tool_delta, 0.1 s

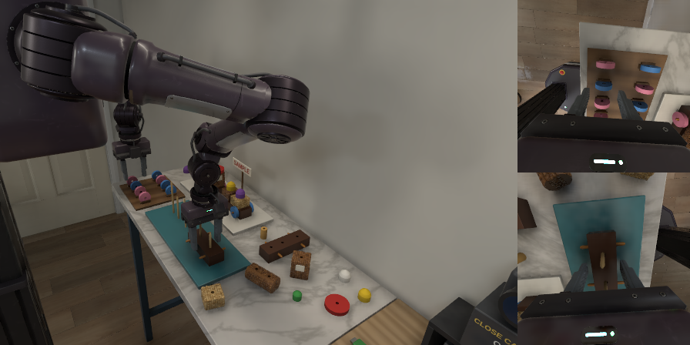R -116 560 740, 0 100 0, -82 0 -58, 57. L -400 531 1056, 0 100 0, 82 0 57, 51. Base. Camera 604, 2 43 90, 100 -4 0

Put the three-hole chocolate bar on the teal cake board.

R501503481500500497500 B500500500
